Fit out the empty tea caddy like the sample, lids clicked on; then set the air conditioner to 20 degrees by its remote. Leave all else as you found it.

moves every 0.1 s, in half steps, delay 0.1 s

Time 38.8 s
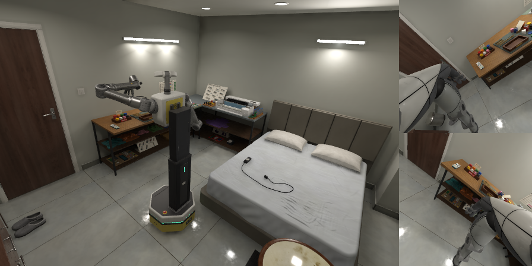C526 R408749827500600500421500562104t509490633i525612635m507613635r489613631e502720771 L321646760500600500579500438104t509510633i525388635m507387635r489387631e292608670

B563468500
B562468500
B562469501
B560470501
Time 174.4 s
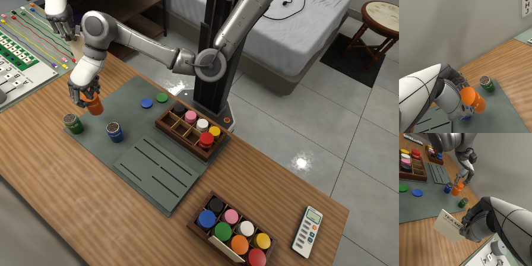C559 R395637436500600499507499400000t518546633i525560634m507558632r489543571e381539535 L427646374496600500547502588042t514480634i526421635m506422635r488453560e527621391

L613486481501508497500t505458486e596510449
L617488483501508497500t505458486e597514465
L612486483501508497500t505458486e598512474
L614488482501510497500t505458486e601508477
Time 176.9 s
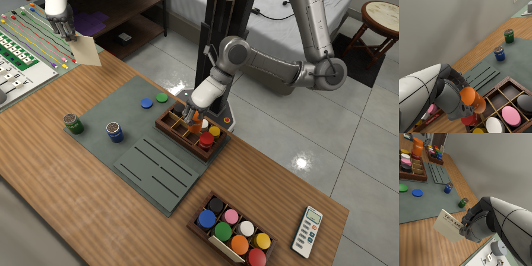C559 R396637436500600500507500400000t518546633i525560634m507558632r489543571e381539534 L513645359497600500566501575042t514480634i526421635m507422635r488453560e617617389

L501542502501500502500t505458486
L501546502t505458486
L503548501t505458486
L504548502t505458486
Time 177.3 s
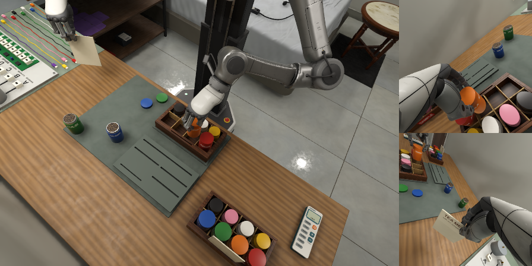C559 R396637436500600500507500400000t518546633i525560634m507558632r489543571e381539534 L513655359497600501566501575042t514480634i526421635m507422635r488453560e618621394

L501548502t505458486
L501546502t505458486
L501540502t505458486
L501530502t505458486
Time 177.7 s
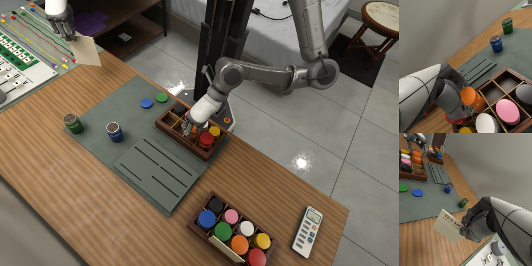C559 R396637436500600500507500400000t518546633i525560634m507558632r489543571e381539534 L513665359497600501566501575042t514480634i526421635m507422635r488453560e618624398

L503518501t505458486
Lt505458486
Lt505458486
Lt505458486
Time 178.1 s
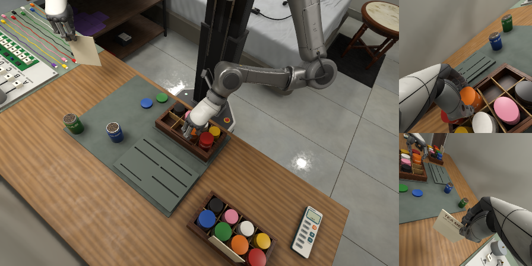C559 R396637436500600500507500400000t518546633i525560634m507558632r489543571e381539534 L513667359497600501566501575042t514480634i526421635m506422635r488453560e618625399

Lt505460487i497521494m499519493
Lt502480496i499510498m500510497
L503498501t500501500i500500501m501500500
Li500499500m501500500
Lm500499500
Lt500499500i499499500
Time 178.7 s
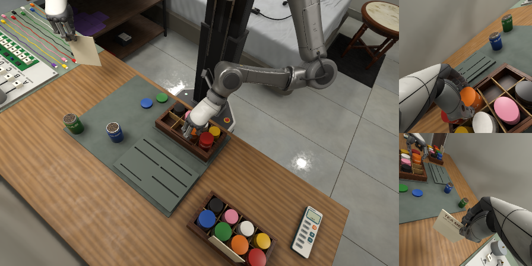C559 R396637436500600500507500400000t518546633i525560634m507558632r489543571e381539534 L513667359497600501566501575047t513482634i527420636m507420635r488453560e618625399

Lt500500499i500499500m500499500
Lt499504500i500495500m500495500r500501501
Lt499507500i500492500m500490500r500502505
L501498502t499508500i499490500m500488500
L501482502t499508500i499490500m500489500r501501506
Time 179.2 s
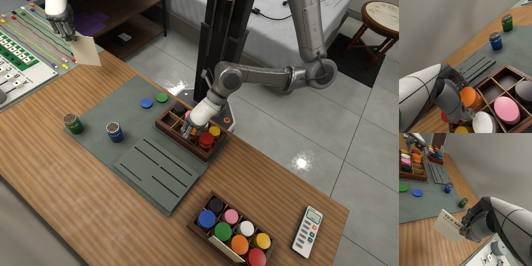C559 R396637436500600500507500400000t518546633i525560634m507558632r489543571e381539534 L513667359497600501566501575062t512489634i526411636m507411635r488455564e618625399

L499460503r501501506
L495454513500498500500m500497500e489494481
L483470529500494500500r500501504e477510491
L467490552499490498500
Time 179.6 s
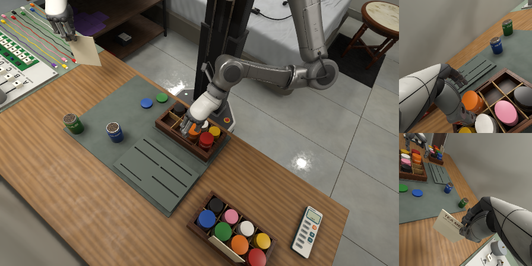C559 R396637436500600500507500400000t518546633i525560634m507558632r489543571e381539534 L512660361497600501565502576073t511494634i525405636m507404635r489456570e617624397

L452508575499486498500
L440520590501484497500
L437522595501482497500
L437522595501482497500e408556554
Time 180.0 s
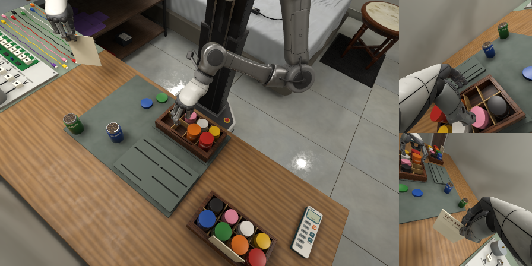C559 R396637436500600500507500400000t518546633i525560634m507558632r489543571e381539534 L500663379498600500555501583073t511494634i525405636m507404635r489456571e601637406

L439522595499482498500e410548557
L438522594499484498500e412542558
L439522595501484497500e411536564
L444520587502484499500e417526562
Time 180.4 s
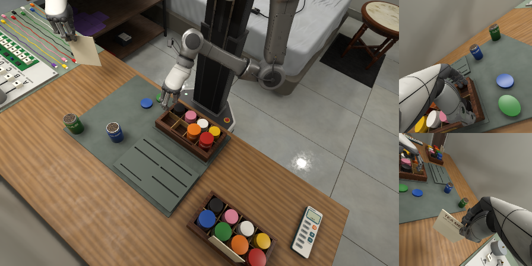C559 R396637436500600500507500400000t518546633i525560634m507558632r489543571e381539534 L487668398499600500544501590073t511494634i525405636m507404635r489456571e582646419

L449520581502484499500e427520560
L463522559500488500500e450512544
L479528534500494500500
L495524513
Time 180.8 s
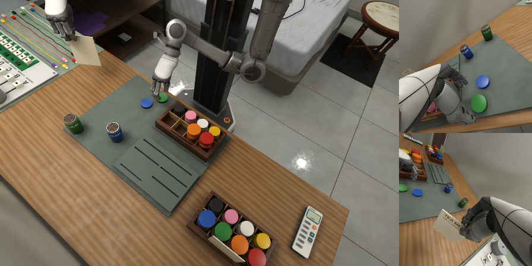C559 R395637436500600499507499400000t518546633i525560634m507558632r489543571e381539534 L478673411500600499536501593073t511494634i525405636m507404635r489456571e572649428

L502512503
hold
hold
L501500502i500498500
